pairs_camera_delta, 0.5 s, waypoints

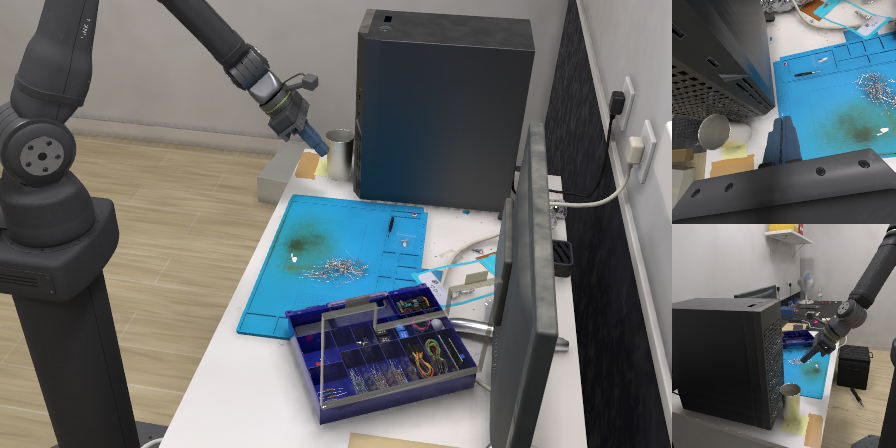R -29 -153 1499, 64 66 39, -9 57 -82, 1. Camera 1618, 1 -82 -57

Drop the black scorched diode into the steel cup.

position x=+20 y=-62 z=+86 rotation rx=+0.2 ry=-9.7 rz=-8.1 grip=-1
